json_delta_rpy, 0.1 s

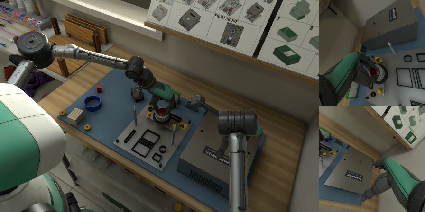R 581 -208 259, 0 -1 -100, 98 19 0, 96, tips 15 -12 123, 21 106 124, 4 106 125, -13 107 122, -28 104 102. L 587 95 104, -1 0 -100, -77 64 1, 17, tips 16 -29 124, 24 -62 125, 6 -61 125, -10 -42 56, -22 -42 51. Base. Camera 179 -357 811, 44 50 -75, 78 -62 4

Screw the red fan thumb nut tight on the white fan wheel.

{"left": {"position": {"x": 0.3, "y": 0.3, "z": 0.1}, "rotation": {"roll": 0.0, "pitch": -0.1, "yaw": -9.3}, "grip": 0.03}}
